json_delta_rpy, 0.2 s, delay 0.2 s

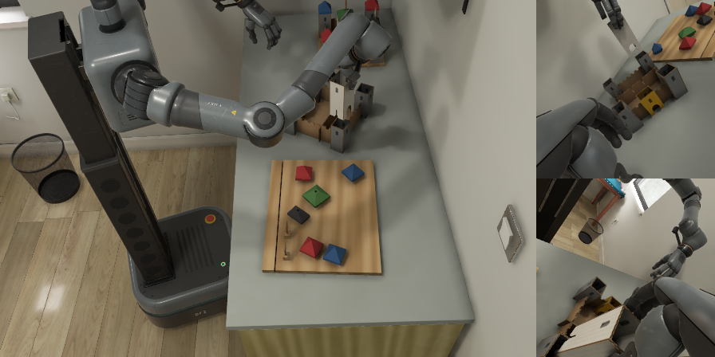R 622 -146 266, 18 12 -98, -57 82 0, 48, tips 17 15 123, 26 79 125, 6 79 124, -14 43 56. L 488 231 192, 1 0 -100, -67 74 0, 45, tips 17 -16 123, 26 -78 124, 6 -78 124, -15 -78 121. Base. Camera 155 -1202 1232, 13 63 -77, 95 -29 -8

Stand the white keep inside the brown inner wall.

{"right": {"position": {"x": 5.0, "y": 31.6, "z": -15.7}, "rotation": {"roll": -0.2, "pitch": 0.2, "yaw": 2.4}, "grip": 0.35}}
